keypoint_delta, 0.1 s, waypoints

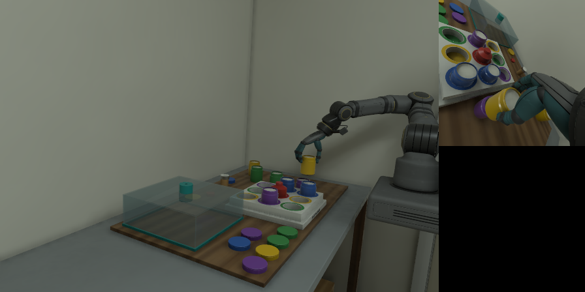R 347 266 1223, 0 100 1, -100 0 1, 47, tips 12 9 104, 18 68 105, 3 69 105. Base. Camera 420, 1 18 98, 100 -4 0

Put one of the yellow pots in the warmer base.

R482490454487499500515499495t501521497i499486498m501492499 B500500500
